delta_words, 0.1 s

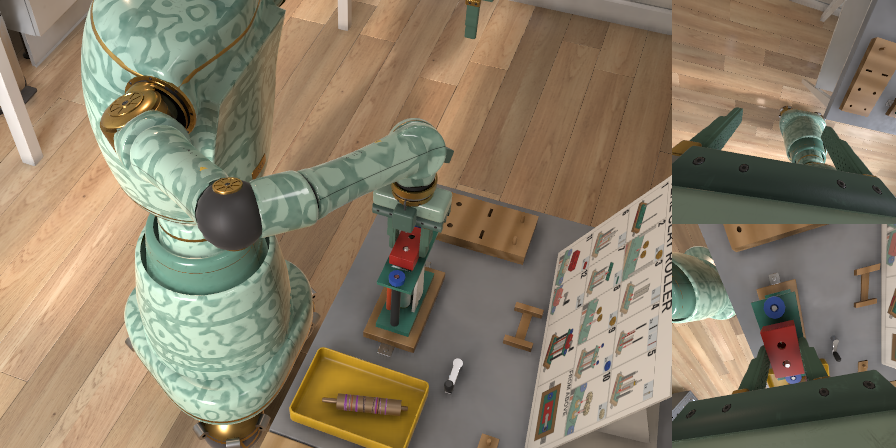R 97 1114 928, 0 100 -1, 92 0 -38, 39. L 247 1010 1390, 0 100 0, -37 0 -93, 110. Base. Camera 1280, -1 75 66, 100 2 0

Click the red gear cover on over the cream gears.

R down 12 tipaway 0 close 9 L right 0 B500500500
